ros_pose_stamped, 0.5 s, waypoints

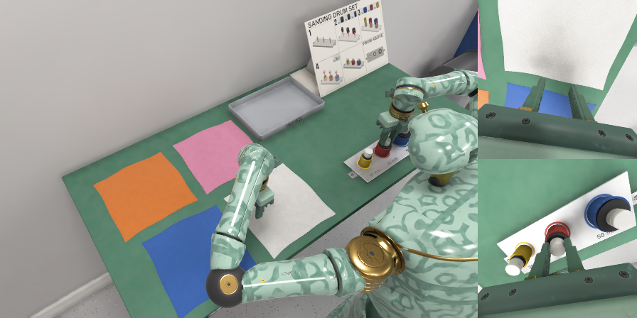R 420 -219 75, 0 0 -100, -26 -97 0, 25. L 459 315 82, 0 -1 -100, -100 0 0, 42. Base. Camera 27 675 958, 53 -38 -76, -58 -82 0
right_pose: {position: {x: 0.4198, y: -0.2188, z: 0.0752}, orientation: {x: -0.991, y: 0.131, z: -0.001, w: 0.001}}
right_gripper: {position: 0.0250}
left_pose: {position: {x: 0.4591, y: 0.3147, z: 0.0818}, orientation: {x: 0.707, y: -0.707, z: 0.001, w: 0.003}}
left_gripper: {position: 0.0416}
base: {forward: 0.0000, left: 0.0000, turn_left: 0.000}

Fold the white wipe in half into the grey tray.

right_pose: {position: {x: 0.4197, y: -0.2182, z: 0.0776}, orientation: {x: -0.991, y: 0.131, z: -0.001, w: 0.001}}
right_gripper: {position: 0.0410}
left_pose: {position: {x: 0.4589, y: 0.3151, z: 0.0816}, orientation: {x: 0.707, y: -0.707, z: 0.001, w: 0.003}}
base: {forward: 0.0000, left: -0.0001, turn_left: 0.000}
